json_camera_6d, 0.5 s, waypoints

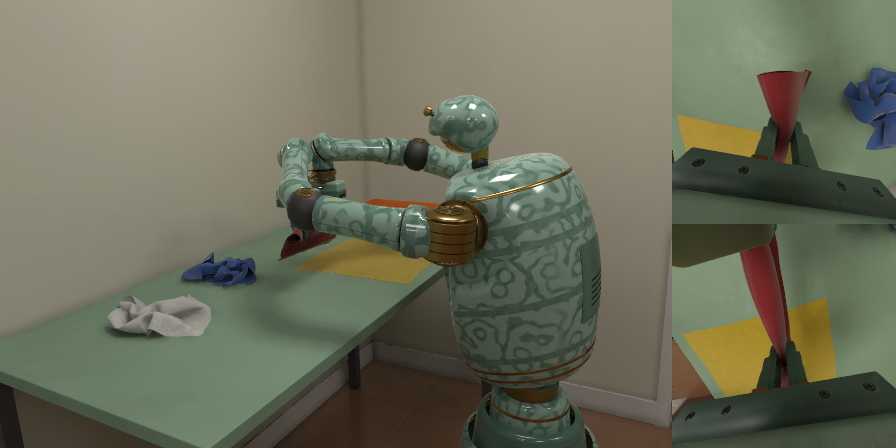R -24 -4 1703, 6 97 25, -85 -8 52, 9. L -94 26 1596, 6 97 24, -85 -8 52, 19. Base. Camera 548, -5 -97 -24
{"right": {"position": [-0.024, -0.004, 1.703], "rotation": [-0.519, 0.246, -0.819, -0.852, -0.077, 0.517], "gripper": 0.009}, "left": {"position": [-0.094, 0.026, 1.596], "rotation": [-0.519, 0.233, -0.822, -0.853, -0.076, 0.517], "gripper": 0.019}, "base": [0.000, 0.000, 0.000]}

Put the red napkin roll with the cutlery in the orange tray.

{"right": {"position": [-0.024, -0.004, 1.703], "rotation": [-0.522, 0.241, -0.818, -0.851, -0.084, 0.518], "gripper": 0.007}, "left": {"position": [-0.094, 0.026, 1.595], "rotation": [-0.519, 0.225, -0.825, -0.853, -0.076, 0.516], "gripper": 0.016}, "base": [0.000, -0.012, 0.002]}
